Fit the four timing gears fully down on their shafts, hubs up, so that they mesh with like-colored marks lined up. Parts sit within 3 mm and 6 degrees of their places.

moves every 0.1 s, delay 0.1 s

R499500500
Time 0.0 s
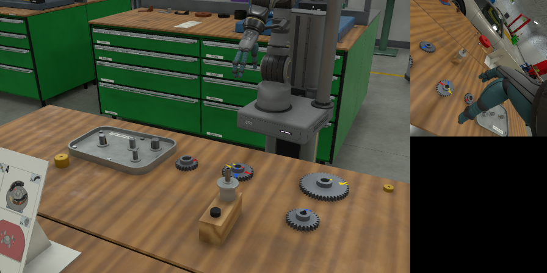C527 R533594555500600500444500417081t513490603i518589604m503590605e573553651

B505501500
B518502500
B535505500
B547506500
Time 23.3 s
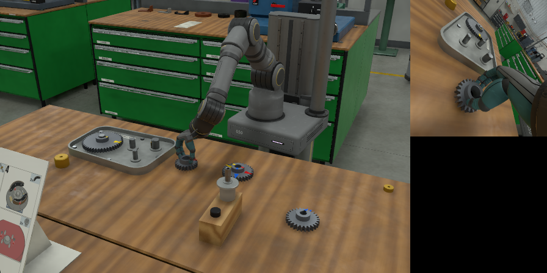C527 R487660542499600500435500576034t513517604i519563605m504563605e533572585

R499466501500498500500
R498458502500495499500
R495460504500486499500
R492468507500477500500
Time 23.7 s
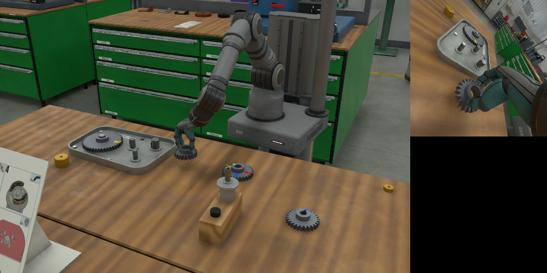C527 R487648542500600500431500573034t513517604i519563605m504563605e536567590

R489481511500469500500
R487489512500465500500
R486495512500463500500
R486497512500463500500
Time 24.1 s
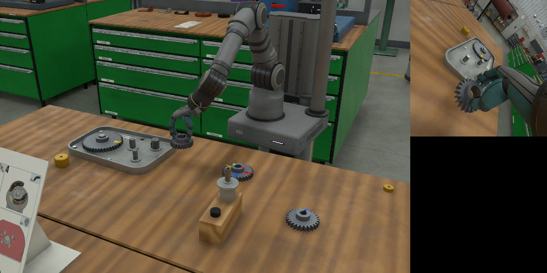C527 R483643545500600500412500547034t513517604i519563605m504563605e539562597

R486498512500463500500
R487499513500463500500
R487499512500462500500t504529490
R487499512500462500500
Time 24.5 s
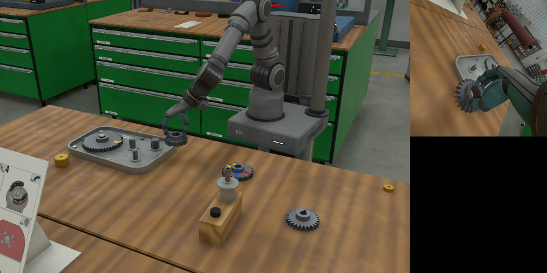C527 R478643550500600500400500500034t513517604i519563605m504563605e544556608

R486498512500462500500
R486498512499463500500
R487498512499464500500
R487498511499465500500e488500518
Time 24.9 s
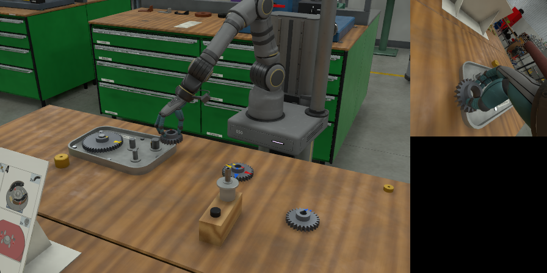C527 R475644553501600500407501463034t514517604i519563605m504562605e545555612

R487499511500466501500e480503522
R486499511500465501500e473506527
R486498511500464500500
R486497511499463500500
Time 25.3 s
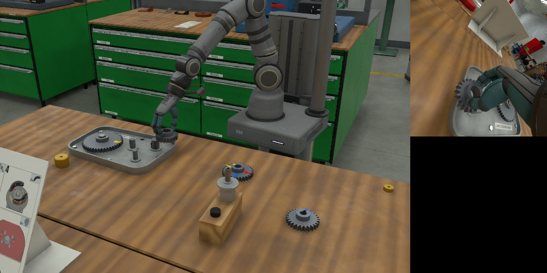C527 R470644558501600501433501426033t514517604i519563605m504562605e537556621

R486497511499462500500
R486497511499462500500
R486498512499461500500
R486499512499462500500
